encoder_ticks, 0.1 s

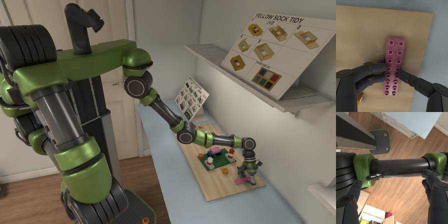R joints 3 79 131 2 110 -2, 248 -232 1394, 0 0 -100, 100 0 0, 126, tips 0 -75 146, 12 74 147, -12 74 147. L joints 33 36 53 38 -76 107, 638 508 793, 0 0 -100, 82 -57 0, 21, tips 0 19 128, 12 -19 130, -12 -19 130. Torso joints 595. Base. Camera 726 -324 1699, -54 65 -54, 76 65 2
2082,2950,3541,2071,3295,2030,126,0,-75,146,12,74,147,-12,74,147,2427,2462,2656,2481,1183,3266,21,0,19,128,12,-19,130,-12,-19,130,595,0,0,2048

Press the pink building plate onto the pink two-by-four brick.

2082,2950,3541,2071,3294,2030,126,0,-75,146,12,74,147,-12,74,147,2427,2462,2661,2480,1180,3269,6,0,15,127,12,-15,129,-12,-15,129,595,0,0,2048
